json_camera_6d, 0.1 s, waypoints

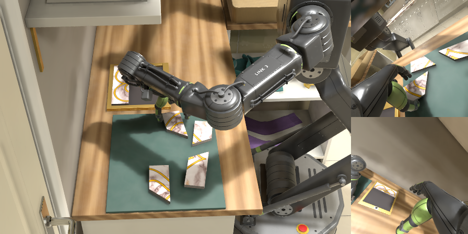R -4 -403 1493, 1 73 68, -100 -6 7, 96, tips 15 -12 123, 21 106 124, 4 106 125, -13 107 122, -28 104 102. L -6 -3 1534, 2 73 68, -97 17 -15, 64, tips 15 -7 124, 23 -86 126, 7 -87 126, -10 -40 66, -21 -39 60. Base. Camera 1085, -1 -73 -68
{"right": {"position": [-0.004, -0.403, 1.493], "rotation": [-0.093, 0.678, -0.729, -0.996, -0.058, 0.074], "gripper": 0.096, "thumb": [0.015, -0.012, 0.123], "index": [0.021, 0.106, 0.124], "middle": [0.004, 0.106, 0.125], "ring": [-0.013, 0.107, 0.122], "little": [-0.028, 0.104, 0.102]}, "left": {"position": [-0.006, -0.003, 1.534], "rotation": [0.225, 0.659, -0.718, -0.974, 0.170, -0.150], "gripper": 0.064, "thumb": [0.015, -0.007, 0.124], "index": [0.023, -0.086, 0.126], "middle": [0.007, -0.087, 0.126], "ring": [-0.010, -0.040, 0.066], "little": [-0.021, -0.039, 0.060]}, "base": [0.000, 0.000, 0.000]}

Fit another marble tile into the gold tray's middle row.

{"right": {"position": [-0.004, -0.403, 1.493], "rotation": [-0.094, 0.677, -0.730, -0.996, -0.059, 0.074], "gripper": 0.096, "thumb": [0.015, -0.012, 0.123], "index": [0.021, 0.106, 0.124], "middle": [0.004, 0.106, 0.125], "ring": [-0.013, 0.107, 0.122], "little": [-0.028, 0.104, 0.102]}, "left": {"position": [-0.005, 0.009, 1.545], "rotation": [0.222, 0.658, -0.720, -0.975, 0.162, -0.152], "gripper": 0.065, "thumb": [0.015, -0.007, 0.124], "index": [0.024, -0.087, 0.126], "middle": [0.007, -0.087, 0.126], "ring": [-0.010, -0.040, 0.066], "little": [-0.022, -0.039, 0.059]}, "base": [0.000, 0.000, 0.000]}
